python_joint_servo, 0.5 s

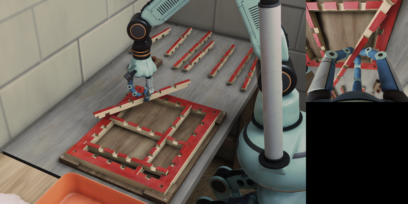R joints -21 9 114 -1 49 51, 358 156 90, -6 3 -100, 87 -48 -7, 15, tips 0 -18 147, 11 9 145, -11 9 145. Torso joints 166. Base. Camera -245 1161 889, 40 -71 -58, -87 -49 0
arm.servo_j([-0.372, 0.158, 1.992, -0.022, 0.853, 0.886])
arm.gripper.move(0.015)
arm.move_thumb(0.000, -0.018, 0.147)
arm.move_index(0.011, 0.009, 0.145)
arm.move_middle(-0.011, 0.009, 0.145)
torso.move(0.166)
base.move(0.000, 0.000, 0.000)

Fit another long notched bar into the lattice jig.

arm.servo_j([-0.524, 0.272, 1.829, -0.056, 0.941, 0.681])
arm.gripper.move(0.000)
arm.move_thumb(0.000, -0.010, 0.144)
arm.move_index(0.007, 0.003, 0.143)
arm.move_middle(-0.007, 0.003, 0.142)
